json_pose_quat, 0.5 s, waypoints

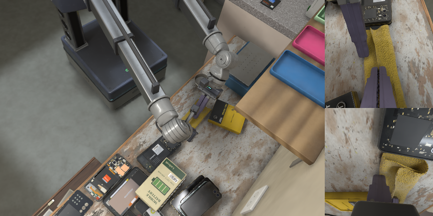R 876 -227 776, -4 54 -84, -99 -14 -5, 0. L 838 -179 789, 16 -59 -79, -99 -14 -9, 2. Camera 1074 -638 1740, -31 35 -88, 65 76 7
{"right": {"position": [0.876, -0.227, 0.776], "rotation": [0.199, -0.730, 0.623, 0.196], "gripper": 0.000}, "left": {"position": [0.838, -0.179, 0.789], "rotation": [0.178, 0.705, -0.631, 0.270], "gripper": 0.002}}

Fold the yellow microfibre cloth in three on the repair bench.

{"right": {"rotation": [0.200, -0.731, 0.623, 0.196]}, "left": {"position": [0.844, -0.179, 0.787], "rotation": [0.175, 0.703, -0.636, 0.265], "gripper": 0.000}}
